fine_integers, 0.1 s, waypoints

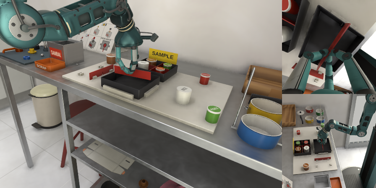R 432 -77 928, 3 -6 -100, -100 0 -3, 0, tips 0 -10 152, 6 3 152, -6 3 152. Base. Camera -123 -452 1173, 77 44 -46, 52 -85 6
43193,-7655,92795,22071,-22072,1034,0,0,-1025,15214,571,330,15164,-557,322,15156,0,0,0

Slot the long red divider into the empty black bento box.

43258,-7349,91897,22094,-22069,893,1929,0,1072,13888,-1831,-1071,13164,2037,-1075,13061,-1,0,-1
